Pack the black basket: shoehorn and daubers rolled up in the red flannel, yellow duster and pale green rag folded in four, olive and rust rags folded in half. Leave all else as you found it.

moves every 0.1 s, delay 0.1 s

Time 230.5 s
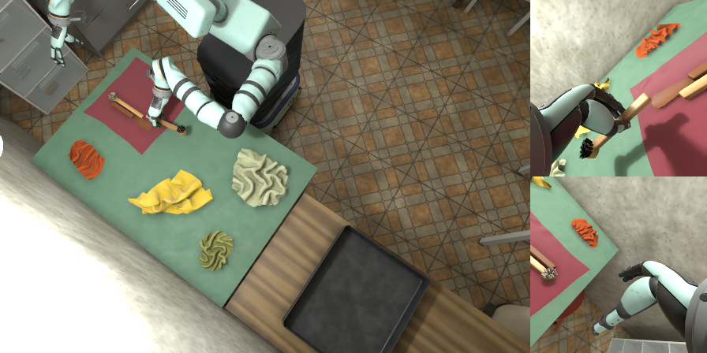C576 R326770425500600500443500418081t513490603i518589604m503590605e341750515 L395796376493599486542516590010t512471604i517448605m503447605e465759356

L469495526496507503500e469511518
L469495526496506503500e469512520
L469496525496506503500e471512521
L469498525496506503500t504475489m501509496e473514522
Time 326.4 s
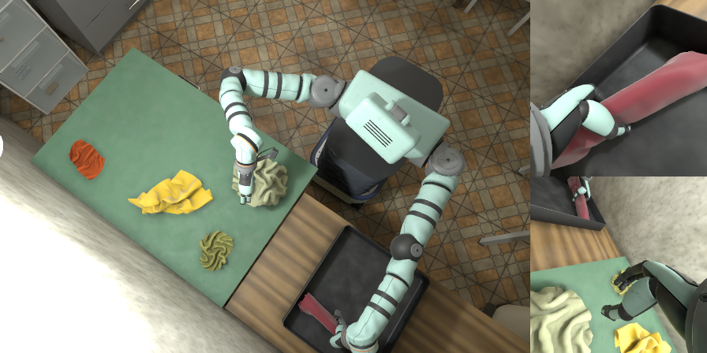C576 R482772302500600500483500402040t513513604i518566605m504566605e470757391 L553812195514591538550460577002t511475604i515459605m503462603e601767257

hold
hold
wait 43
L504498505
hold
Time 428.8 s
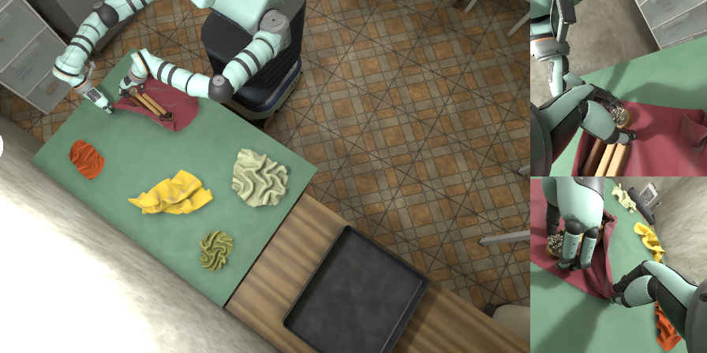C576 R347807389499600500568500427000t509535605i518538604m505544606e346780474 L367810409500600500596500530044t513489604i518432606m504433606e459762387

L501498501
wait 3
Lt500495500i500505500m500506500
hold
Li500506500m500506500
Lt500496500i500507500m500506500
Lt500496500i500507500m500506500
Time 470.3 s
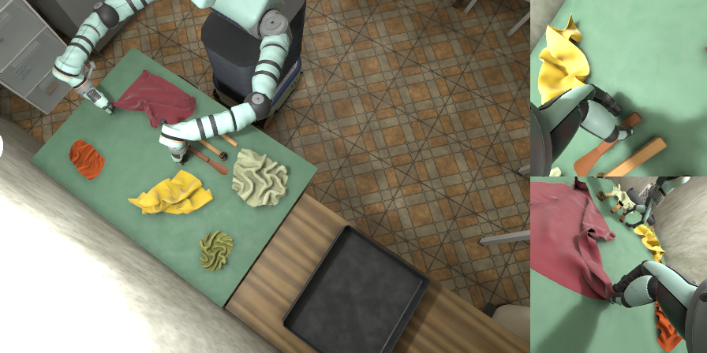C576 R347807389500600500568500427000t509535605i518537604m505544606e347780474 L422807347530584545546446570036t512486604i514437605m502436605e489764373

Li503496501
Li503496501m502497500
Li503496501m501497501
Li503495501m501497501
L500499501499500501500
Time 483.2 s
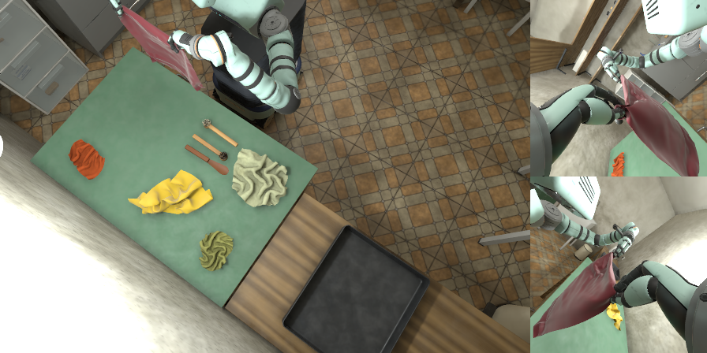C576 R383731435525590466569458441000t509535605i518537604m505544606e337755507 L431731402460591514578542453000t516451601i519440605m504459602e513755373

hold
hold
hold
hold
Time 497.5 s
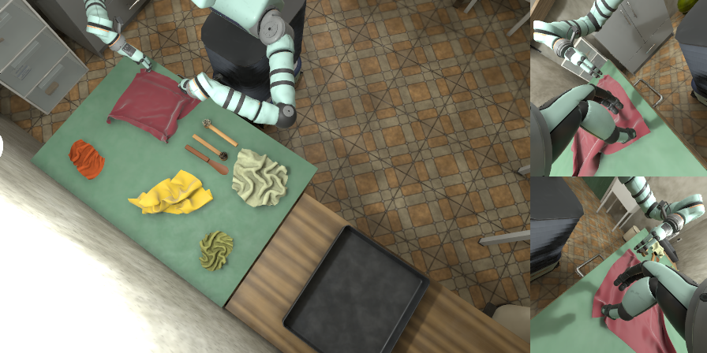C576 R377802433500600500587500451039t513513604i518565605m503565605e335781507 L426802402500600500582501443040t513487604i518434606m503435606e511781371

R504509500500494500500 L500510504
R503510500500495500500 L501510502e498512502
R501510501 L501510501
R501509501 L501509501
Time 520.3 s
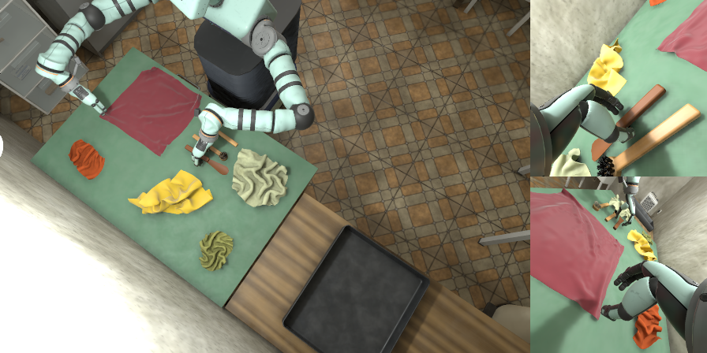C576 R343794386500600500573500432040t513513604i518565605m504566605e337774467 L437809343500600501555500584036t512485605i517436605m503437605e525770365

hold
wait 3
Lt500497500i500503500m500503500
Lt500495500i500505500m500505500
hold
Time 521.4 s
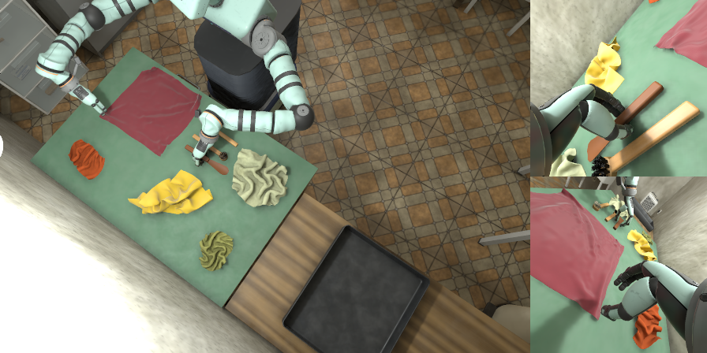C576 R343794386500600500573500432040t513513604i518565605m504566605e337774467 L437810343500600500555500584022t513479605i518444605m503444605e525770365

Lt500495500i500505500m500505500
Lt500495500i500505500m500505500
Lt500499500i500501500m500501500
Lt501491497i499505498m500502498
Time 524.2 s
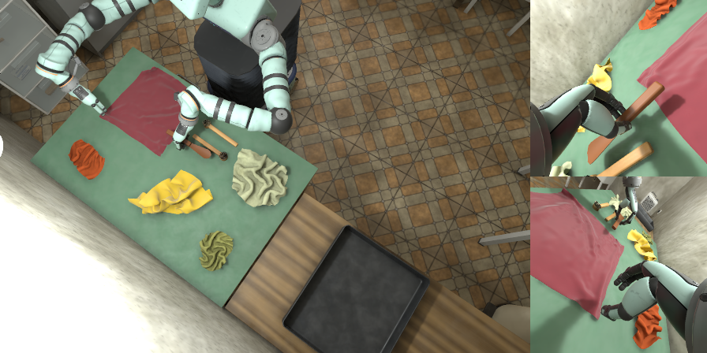C576 R343794386500600500573500432040t513513604i518565605m504566605e337774467 L417801357500600500553500585013t513473604i518448605m504448605e502768360

L468498527500499501500
L468498526500499501500
L468498526500499500500
L468498526
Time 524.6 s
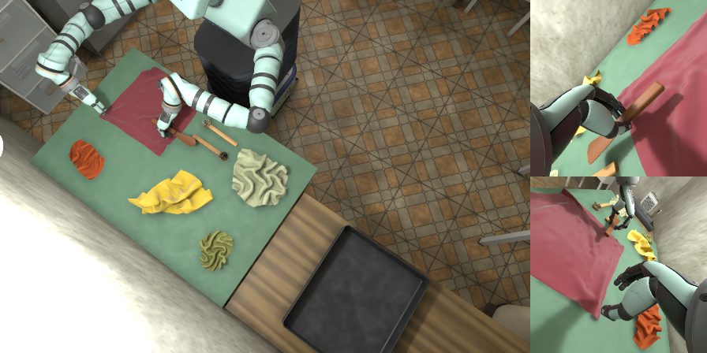C576 R343794386500600500573500432040t513513604i518565605m504566605e337774467 L403801369501600500551500586013t513473604i518448605m504448605e484766362

L469498526500499501500
L472498524
L475498522
L478500519500499501500
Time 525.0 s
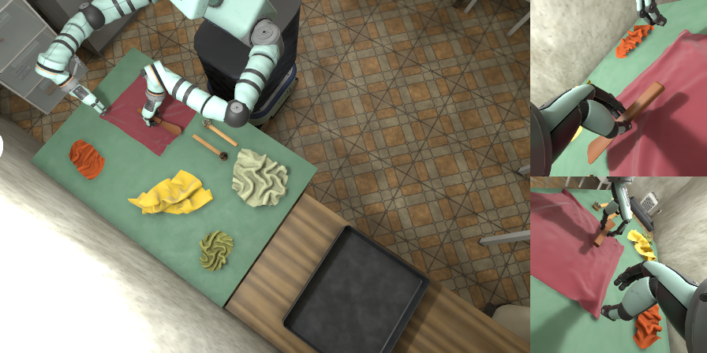C576 R343794386500600500573500432040t513513604i518565605m504566605e337774467 L389801379500600500550500586013t513473604i518448605m504448605e469763367

L481503517
L486506514e481510508
L490508510e487512506
L495505505e493509503
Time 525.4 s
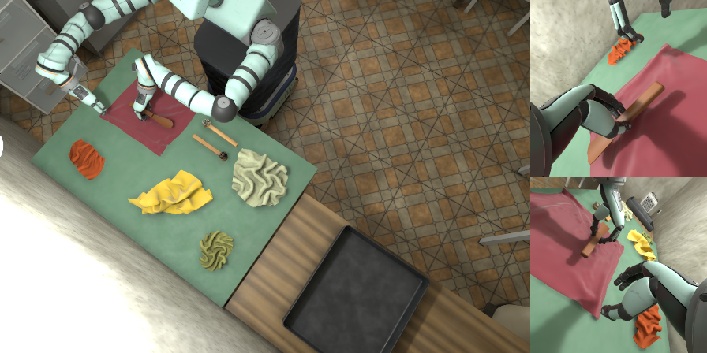C576 R343794386500600500573500432040t513513604i518565605m504566605e336774467 L382804385500600500549500587013t513473604i518448605m504448605e461765371

hold
hold
hold
hold
hold
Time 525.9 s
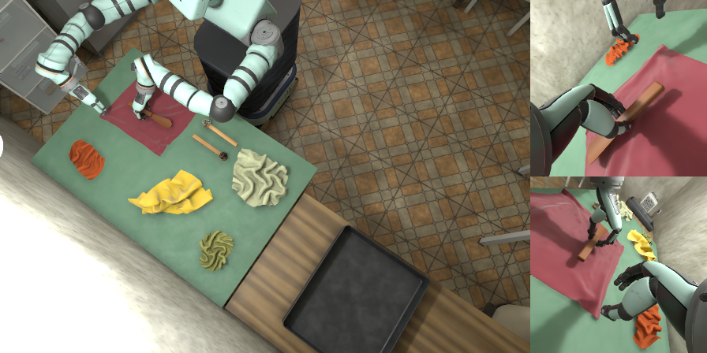C576 R343794386500600500573500432040t513513604i518565605m504566605e336774467 L382805385500600500550500587013t513473604i518448605m504448605e460766371

L502498501
hold
L502498500
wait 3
L502503501
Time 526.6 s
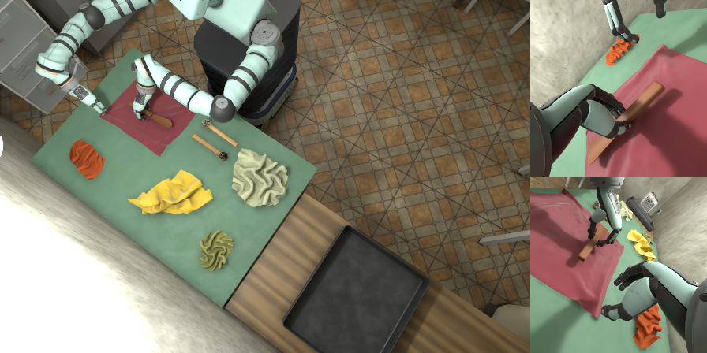C576 R343794386500600500573500432040t513513604i518565605m504566605e336774467 L382805385500600500550500587013t513473604i518448605m504448605e461766371

L502508501
L501509501
L501506500
L501502500
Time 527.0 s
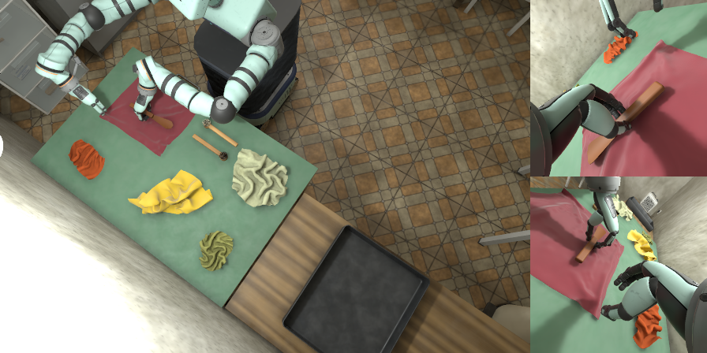C576 R343794386500600500573500432040t513513604i518565605m504566605e336774467 L382808385500600500550500587013t513473604i518448605m504448605e461768370

hold
hold
Lt501486495i499510496m500505498
Lt500495499i500503499m500502500
Lt500501500i500499500m500499500
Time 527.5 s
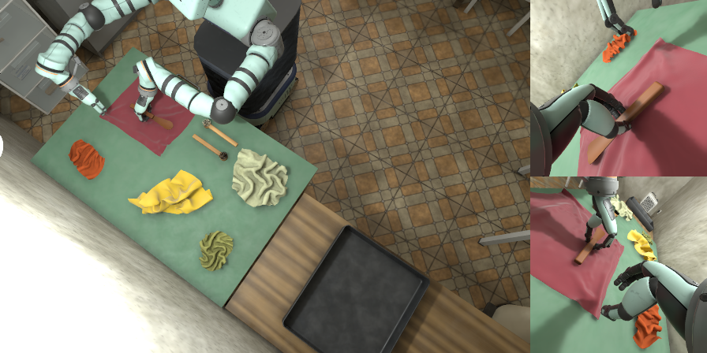C576 R343794386500600500573500432040t513513604i518565605m504566605e336774467 L382809385500600500550500587013t513474604i518449605m504448605e461768370

Lt500501500i500498500m500499500
Lt500501500i500498500m500498500
Lt500502500i500498500m500497500
Lt500505500i500495500m500494500
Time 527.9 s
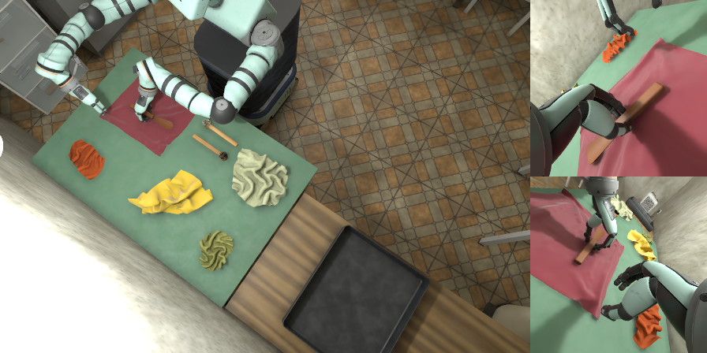C576 R343794386500600500573500432040t513513604i518565605m504566605e336774467 L382809385500600500550500587017t513476604i518446605m504446605e461768370

Lt500506500i500494500m500494500
hold
hold
Li499499500
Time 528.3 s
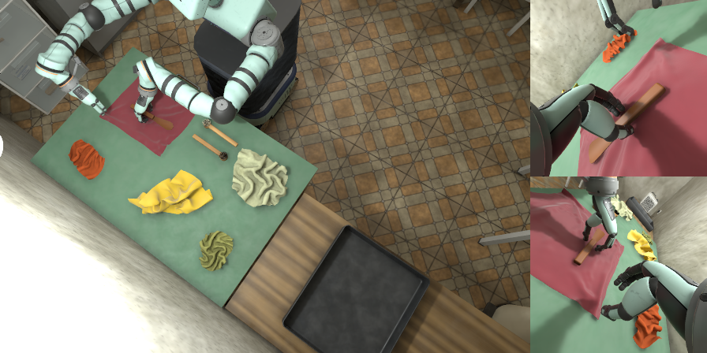C576 R343794386500600500573500432040t513513604i518565605m504566605e336774467 L382809385500600500550500587029t513482604i518440605m504440605e461768370

hold
hold
L502496501
L502492501
L502484500
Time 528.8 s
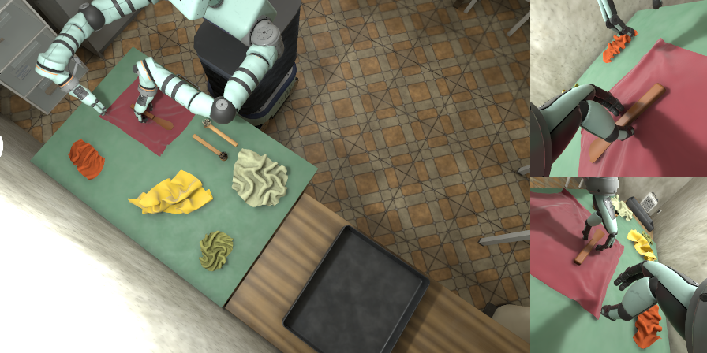C576 R343794386500600500573500432040t513513604i518565605m504566605e336774467 L382808385500600500550500587030t513482604i517440605m504440605e461767370

L504476499
L512472498500501500500
L522474495
L533483492500502500500
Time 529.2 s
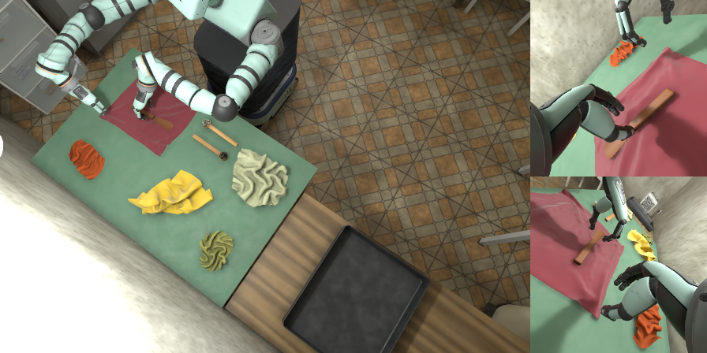C576 R343794386500600500573500432040t513513604i518565605m504566605e336774467 L387797384499600500550500586030t513482604i517440605m504440605e465760369

L542493490500503499500
L545498489e541506485
L545498489500502499500
L545499489500502499500
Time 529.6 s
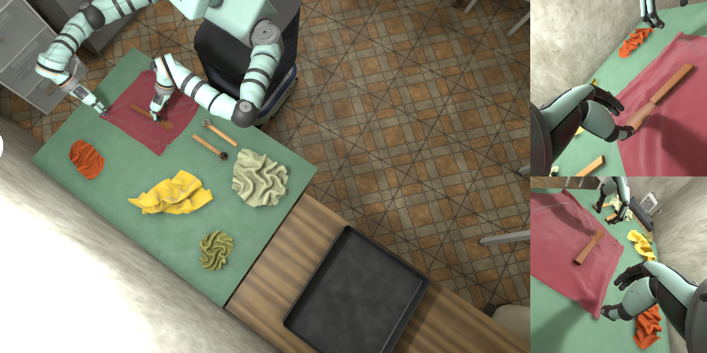C576 R343794386500600500573500432040t513513604i518565605m504566605e336774467 L406796379499600500554501584030t513482604i517440605m504440605e484760363

L545499489501502499500
L544498489501502499500
L544498489500502499500
L545498489500502499500
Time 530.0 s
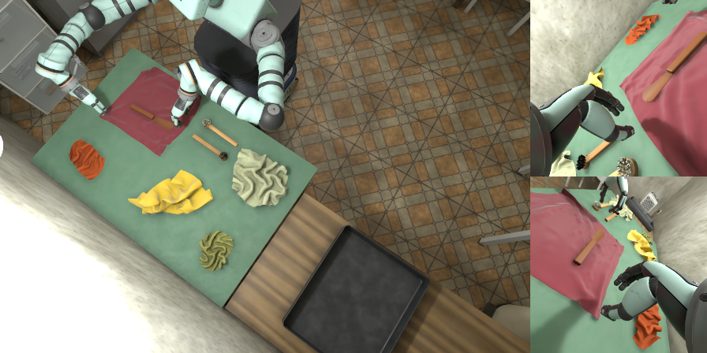C576 R343794386500600500573500432040t513513604i518565605m504566605e336774467 L425795374499600500556500583030t513482604i517440605m504440605e506760361

L544499489500502499500
L541499490500502500500
L538500491500502500500
L531506493500502499500
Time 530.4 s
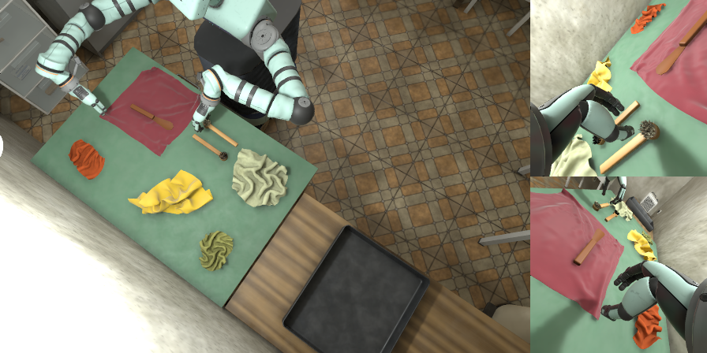C576 R343794386500600500573500432040t513513604i518565605m504566605e336774467 L443796369499600500559501581030t513482604i517440605m504440605e529759368

L523513495
L515516497
L509516499
L504509501
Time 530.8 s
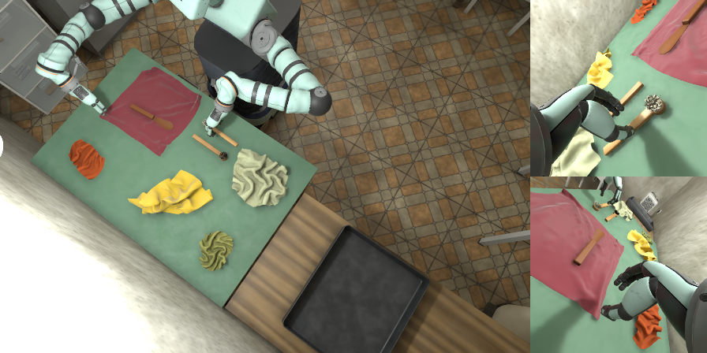C576 R343794386500600500573500432040t513513604i518565605m504566605e337774467 L450803367500600500560500580030t513482604i517440605m504440605e539759373

L501502501
hold
hold
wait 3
L499498502
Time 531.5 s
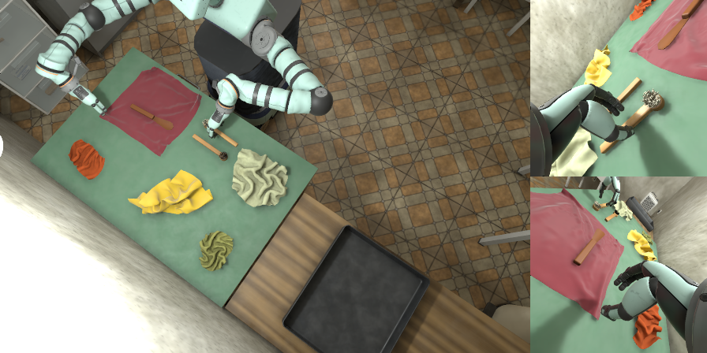C576 R343794386500600500573500432040t513513604i518565605m504566605e337774467 L450804367500600500560500580030t513482604i517440605m504440605e539759373

hold
hold
hold
L500506500503500498500
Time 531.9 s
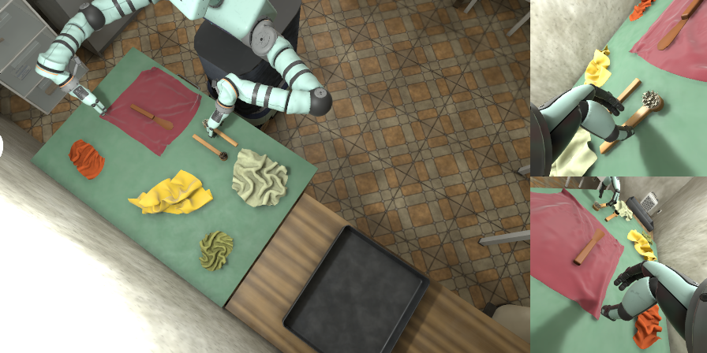C576 R343794386500600500573500432040t513513604i518565605m504566605e337774467 L450804367500600500560500580030t513482604i517440605m504440605e538759373

L500513500505500497500
L500513500504500497500
L500510501503500497500
L500505501502500498500
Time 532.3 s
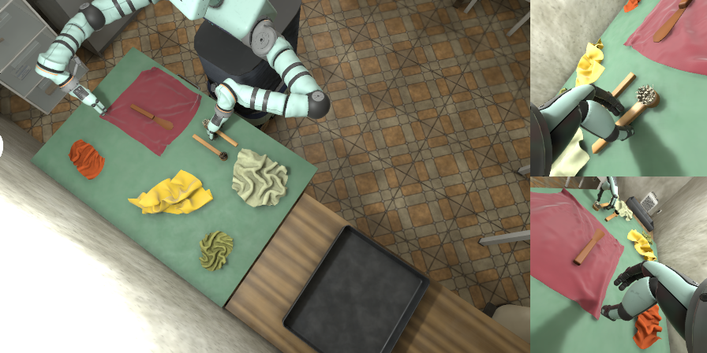C576 R343794386500600500573500432040t513513604i518565605m504566605e337774467 L450809367505600506560492580030t513482604i517440605m504440605e536762371

hold
hold
hold
Lt500495500i500504500m500505500
hold
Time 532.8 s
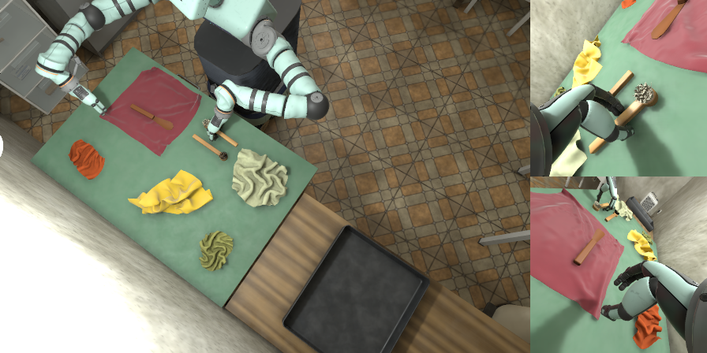C576 R343794386500600500573500432040t513513604i518565605m504566605e337774467 L450810367505600507560491580028t513481604i517440605m504440605e536762371

Lt500495500m500505500
Lt500496500i500504500m499505500
Lt500496500i500504500m499505500
Lt500496500i500504500m500505500
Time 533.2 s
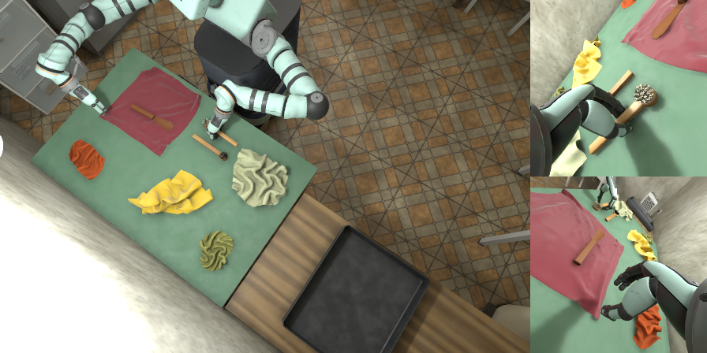C576 R343794386500600500573500432040t513513604i518565605m504566605e337774467 L450810367505600507560491580017t513475604i517445605m503447605e536762371

Lt500496500i500504500m500505500
Lt500501500i500504500m501500500
Li500504500m500500499
Lt500497499i501500500m500502499
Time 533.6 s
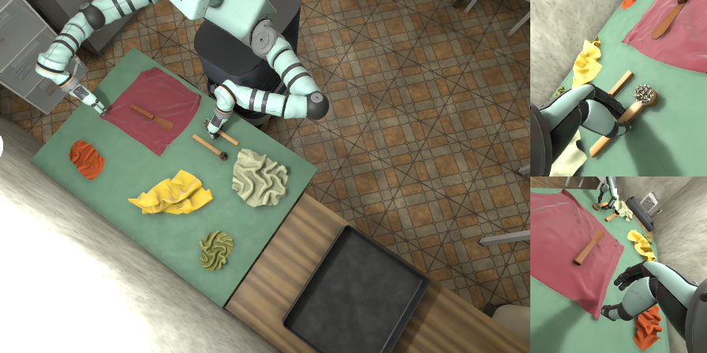C576 R343794386500600500573500432040t513513604i518565605m504566605e337774467 L450810367505600507560491580015t513476605i517449605m504449606e536762371

Lt501488497i500504498m500505498
Lt502481494i500508497m500507498
Lt502478492i499512495m500508497
hold
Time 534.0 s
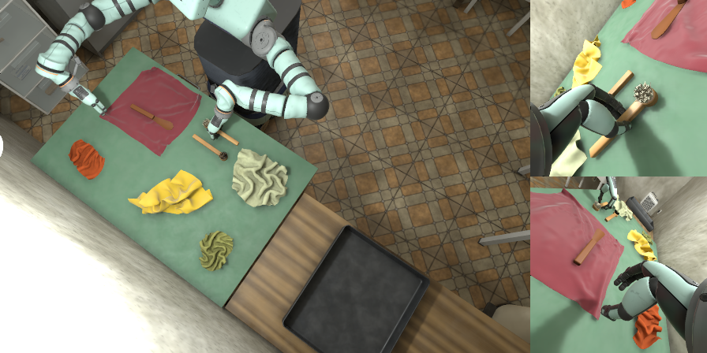C576 R343794386500600500573500432040t513513604i518565605m504566605e337774467 L450810367505600507560491580011t513473604i518449605m503450605e536762371

hold
hold
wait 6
L498488501
L494477501500499500500
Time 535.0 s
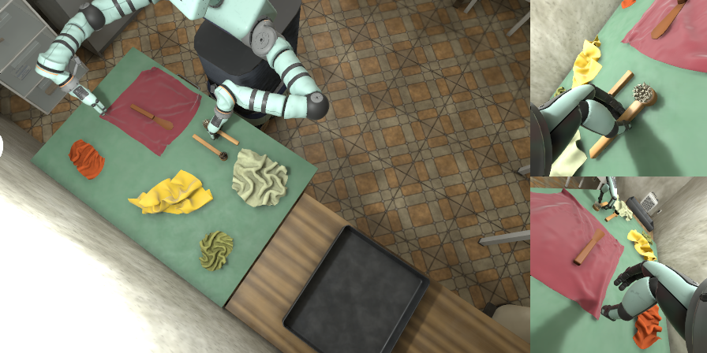C576 R343794386500600500573500432040t513513604i518565605m504566605e337774467 L450809367505600507560491580011t513473604i517449605m503450605e536761371

L486475504499498501500
L477479508497498502500
L469487512496498502500t501481493m501509496
L463494516495498503500
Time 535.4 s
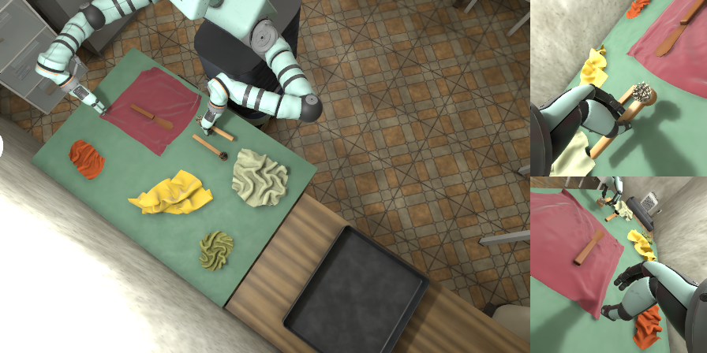C576 R343794386500600500573500432040t513513604i518565605m504566605e337774467 L442800369503600505558494582010t513473604i517449605m503450605e524762365

L461497518494498504500
L461498519495498504500
L462498518495498504500
L462498518494498504500
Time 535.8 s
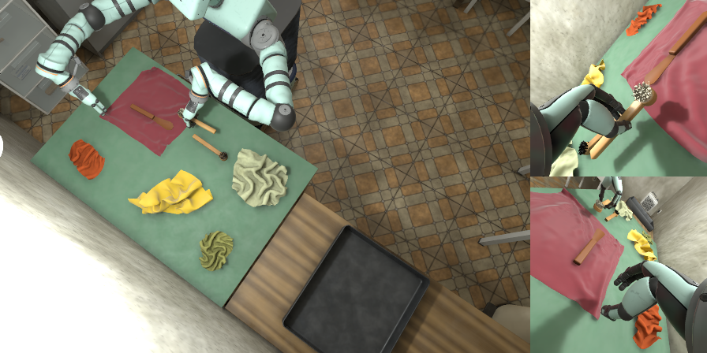C576 R343794386500600500573500432040t513513604i518565605m504566605e337774467 L424800376499600497555503583010t513473604i517449605m503450605e501762361

L462498518494498504500
L461498518495498504500e451504506
L462498518495498504500
L462498518495499504500
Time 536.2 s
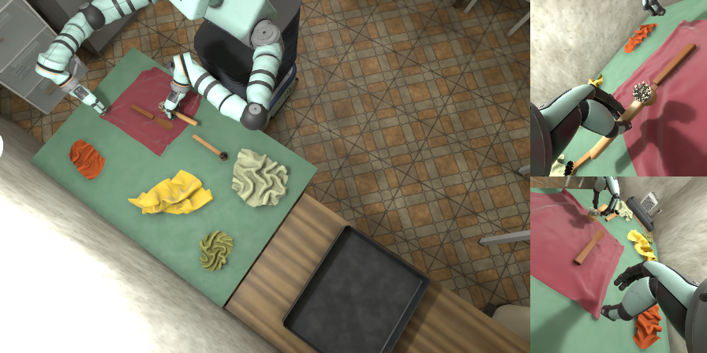C576 R343794386500600500573500432040t513513604i518565605m504566605e337774467 L407799383494599489552513585010t513473604i517449605m503450605e479761364

L462498517495499504500
L463499517495498504500
L466499516495498504500
L469499514495499504500e469509517
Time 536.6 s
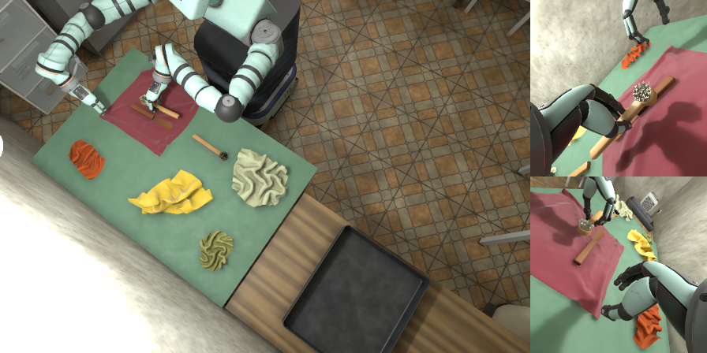C576 R343794386500600500573500432040t513513604i518565605m504566605e337774467 L389799391490597480548522585010t513473604i517449605m503450605e460759372

L474503511496499504500e475514514
L479508508497499503500
L486512505498500502500
L492514503498500502500
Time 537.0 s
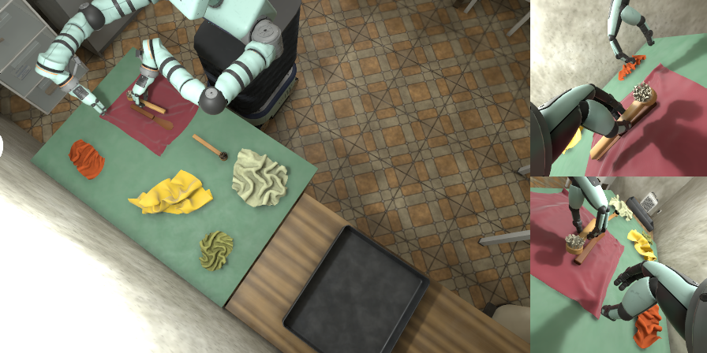C576 R343794386500600500573500432040t513513604i518565605m504566605e336774467 L378802395486596474546529584010t513473604i517449605m503450605e451763377

L497513500
L500509500
L502504500
hold
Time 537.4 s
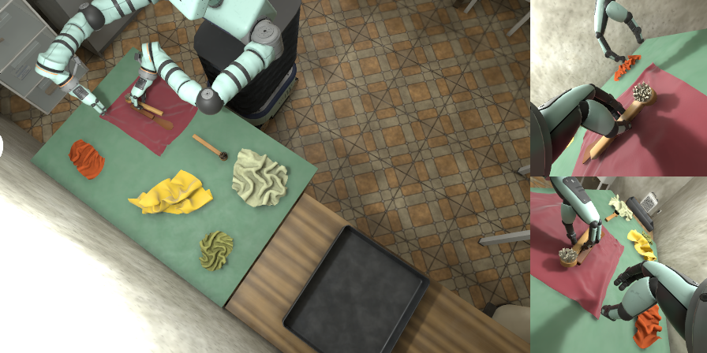C576 R343794386500600500573500432040t513513604i518565605m504566605e336774467 L376808395485595473545531583010t513473604i517449605m503450605e450767378

hold
Lt500481493i500511496
hold
hold
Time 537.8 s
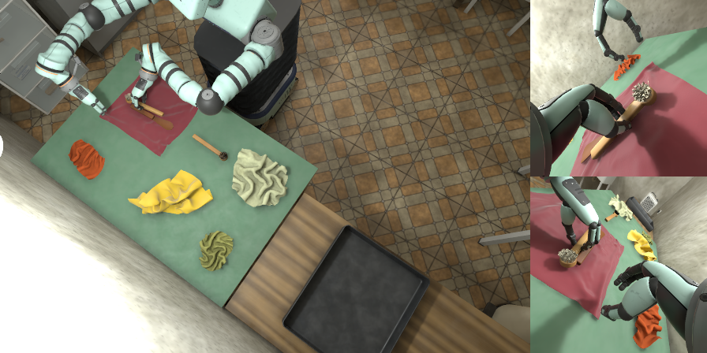C576 R343794386500600500573500432040t513513604i518565605m504566605e336774467 L376808395485595473545531583010t513473604i518450605m503450605e450767378

L502498500
L503498500
hold
hold
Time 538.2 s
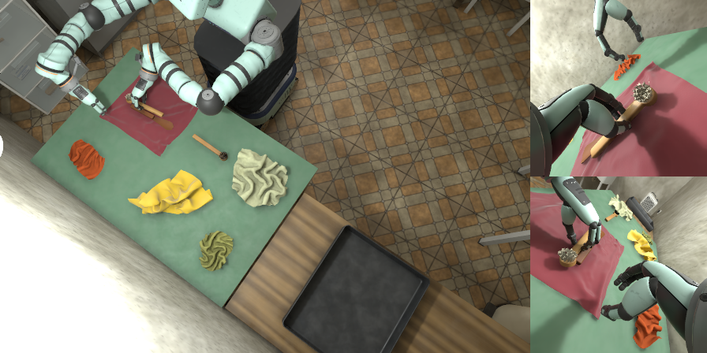C576 R343794386500600500573500432040t513513604i518565605m504566605e336774467 L376808395485595473545531584010t513473604i518450605m503450605e450767378

hold
L501499501
L501500501
hold
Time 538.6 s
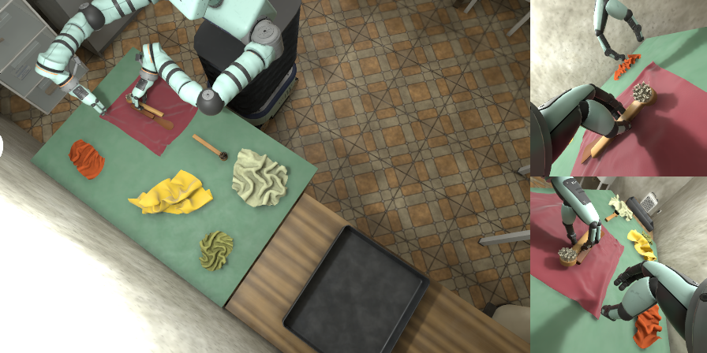C576 R343794386500600500573500432040t513513604i518565605m504566605e336774467 L376808395485595473545531583010t513473604i518450605m503450605e450767378

hold
hold
hold
hold
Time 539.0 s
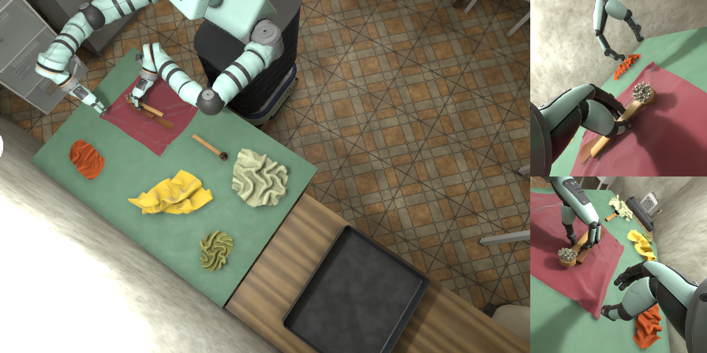C576 R343794386500600500573500432040t513513604i518565605m504566605e337774467 L376808395485595473545531583010t513473604i518450605m503450605e450767378

Lt500489497i499506498m500505498
Lt500499500i500501500m500501500
Lt500501500i500499500m500499500
Lt500501500i500498500m500498500
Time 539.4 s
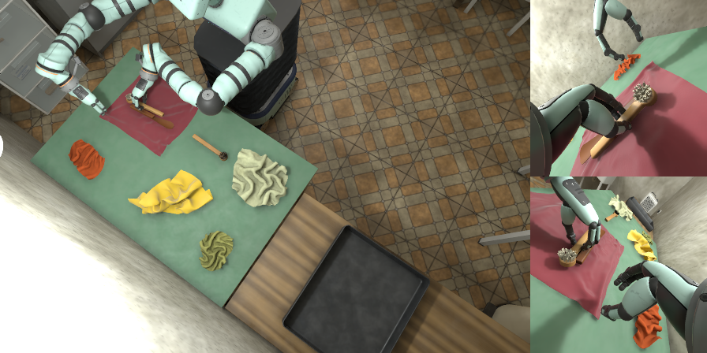C576 R343794386500600500573500432040t513513604i518565605m504566605e336774467 L376808395485595473545531583013t513475605i518449605m503450605e450767378

Lt500501500i500498500m500497500
Lt500502500i500497500m500497500
Lt500506499i500494500m500491500
Lt500505500
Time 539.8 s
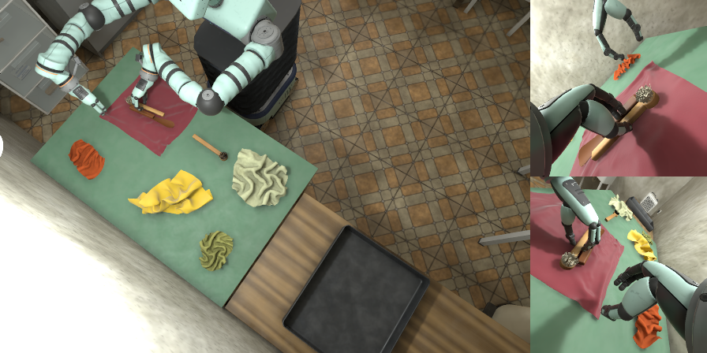C576 R343794386500600500573500432040t513513604i518565605m504566605e336774467 L376808395485595473546531584018t513477605i518446605m503447605e450767378

Lt500503500m500495500
Lm500499500
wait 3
L502496501
L502490501501500500500
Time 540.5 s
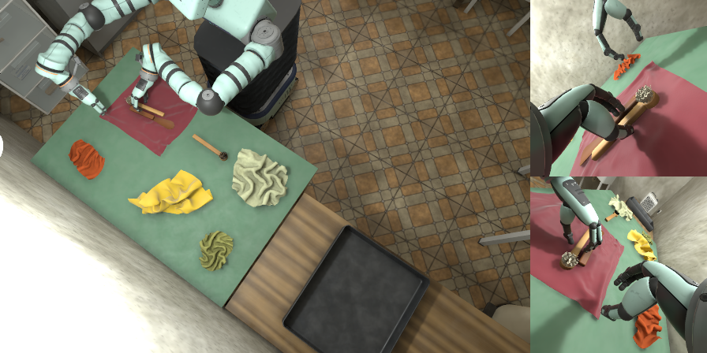C576 R343794386500600500573500432040t513513604i518565605m504566605e336774467 L376808395485595473546531584027t513481605i518441605m503440605e450767378

L503482501502501499500
L507475500503501498500
L513471496505500497500
L520475490505501497500
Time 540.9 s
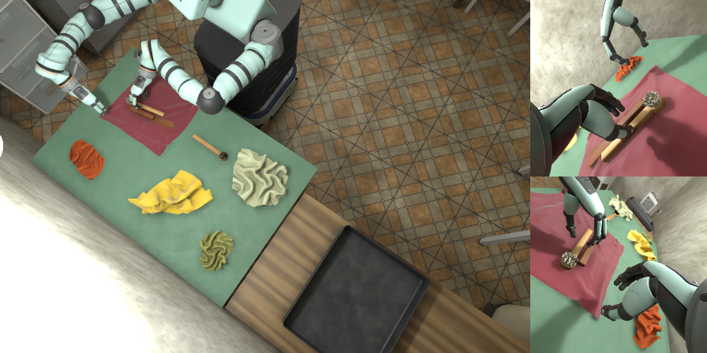C576 R343794386500600500573500432040t513513604i518565605m504566605e336774467 L378800395487596477547527584027t513481605i518441605m503440605e453760376

L529486483504502497500
L535494478504501498500
L536497476503501498500e539510479
L536498476503502497500e540513481
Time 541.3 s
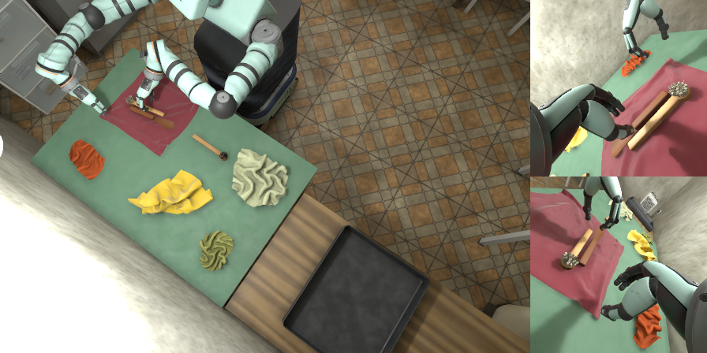C576 R343794386500600500573500432040t513513604i518565605m504566605e337774467 L391795387490598483549520585027t513481605i518441605m503440605e469760367

L537499477503502497500
L537499477503501497500
L536498476503501498500
L536498477503502498500
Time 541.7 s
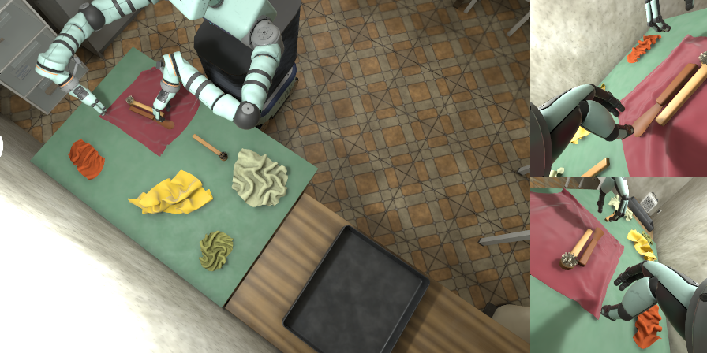C576 R343794386500600500573500432040t513513604i518565605m504566605e336774467 L407795377492599488553514584027t513481605i518441605m503440605e488762361

L536498477503502497500
L536498477503501497500
L535499477503501497500
L535499477503502498500
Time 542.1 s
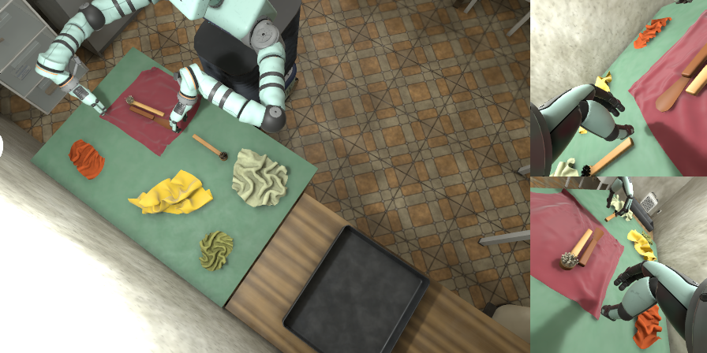C576 R343794386500600500573500432040t513513604i518565605m504566605e336774467 L422795366496600493555508583027t513481605i518441605m503440605e509764361

L535498477503502498500e542506508
L534498478503501498500
L531500480503501497500
L526504483503501498500
